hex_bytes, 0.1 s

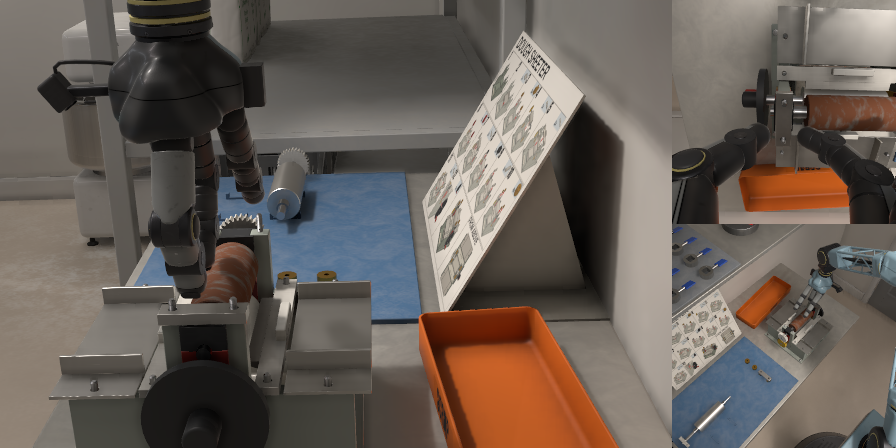R -123 286 715, 1 100 1, 5 -1 100, 26, tips 0 -26 176, 30 124 157, 0 24 178, -30 123 158. Camera 503, -1 35 94, 100 4 0

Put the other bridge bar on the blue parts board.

7FD7FE8157FD8007F8D2D800800800800800800800800800800800800
